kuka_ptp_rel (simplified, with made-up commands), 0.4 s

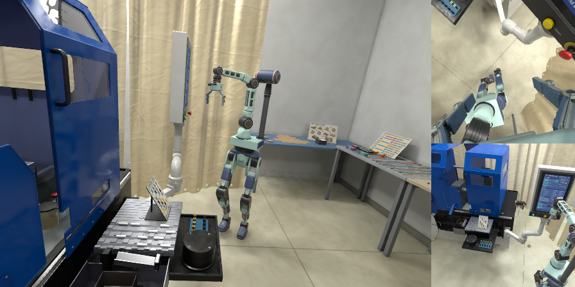R joints 40 -8 1 92 0 96 -39, 286 -208 1353, 0 0 -100, 0 -100 0, 138. Torso joints 428. Base. Camera 1920 689 1514, -86 -45 -26, -48 87 9

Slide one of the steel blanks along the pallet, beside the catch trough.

PTP_REL {A1 -0.06, A2 0.08, A3 0.09, A4 -0.05, A5 -0.03, A6 -0.01, A7 0.14}
SET_base({forward 108.3, left 64.9, turn_left 2.28})
